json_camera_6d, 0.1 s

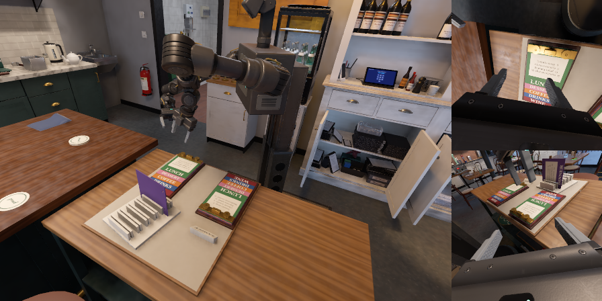R -291 -145 1235, 33 77 -54, -91 12 -39, 110. L -225 -76 1072, -35 75 56, 78 56 -28, 79. Base. Camera 1546, 6 -85 -52
{"right": {"position": [-0.291, -0.145, 1.235], "rotation": [0.235, -0.620, -0.748, -0.913, 0.122, -0.389], "gripper": 0.110}, "left": {"position": [-0.225, -0.076, 1.072], "rotation": [0.527, -0.338, 0.780, 0.776, 0.565, -0.280], "gripper": 0.079}, "base": [0.000, 0.000, 0.000]}

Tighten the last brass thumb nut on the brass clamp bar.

{"done": true}
